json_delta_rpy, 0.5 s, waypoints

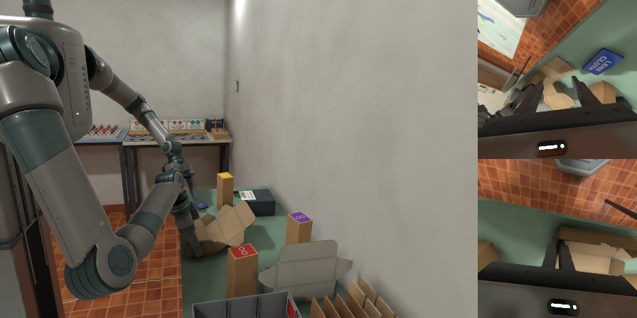R 443 -61 26, 31 2 -95, -4 100 0, 7. L 435 228 65, 25 -66 -70, 67 65 -37, 73. Base. Camera 381 -886 619, 21 93 -31, 98 -21 3

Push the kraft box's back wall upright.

{"right": {"position": {"x": -0.1, "y": 0.1, "z": -0.8}, "rotation": {"roll": 0.0, "pitch": 0.2, "yaw": -0.1}, "grip": 0.03}, "left": {"position": {"x": 11.4, "y": -31.0, "z": -3.4}, "rotation": {"roll": 3.2, "pitch": -17.9, "yaw": -29.6}, "grip": 0.96}, "base": {"forward": 0.0, "left": 0.1, "turn_left": 0.0}}
